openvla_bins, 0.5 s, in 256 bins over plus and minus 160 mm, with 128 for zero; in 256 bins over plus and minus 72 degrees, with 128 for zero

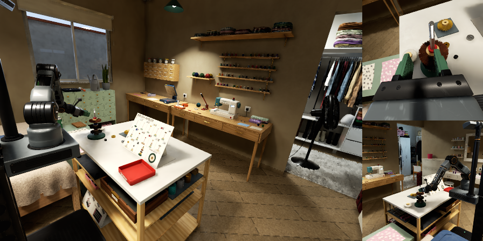R -800 -59 1376, 61 24 75, 70 28 -66, 48. Base. Camera 1428, 8 -95 -31

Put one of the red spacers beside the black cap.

151 124 125 128 130 129 131 128 128 128
